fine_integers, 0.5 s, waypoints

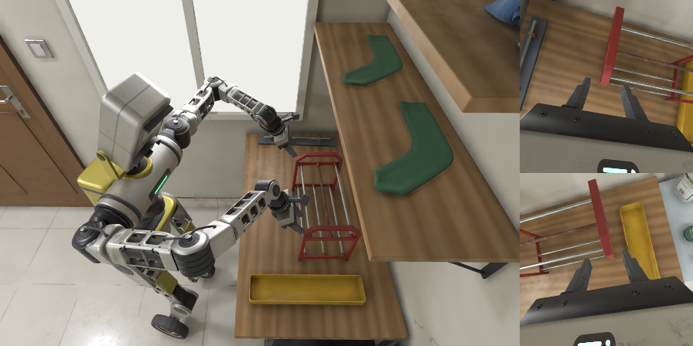R 543 95 278, 52 16 -84, 30 -95 0, 56. L 436 430 277, 52 17 -84, 30 -95 0, 56. Base. Camera 580 -465 1163, -20 62 -76, 95 31 0
54259,9517,27821,-28971,-4441,-8581,5584,43613,43048,27672,-28936,-4473,-8576,5554,0,0,0

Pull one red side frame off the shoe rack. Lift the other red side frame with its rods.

60721,11440,19041,-28928,-4630,-8491,5584,49747,44761,18936,-28973,-4508,-8528,5554,8,3,-1
